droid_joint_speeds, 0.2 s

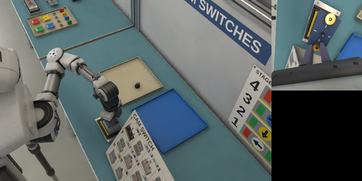R joints -74 95 71 141 -107 -98 -24, 531 15 101, 0 0 -100, 71 71 0, 20. Torso joints 643. Base. Camera 402 -658 1153, 22 60 -77, 94 -34 0

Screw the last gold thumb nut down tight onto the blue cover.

[0.00, 0.06, 0.03, 0.00, -0.01, 0.07, 2.02, 0.84, 0.002, 0.000, 0.000, 0.00]
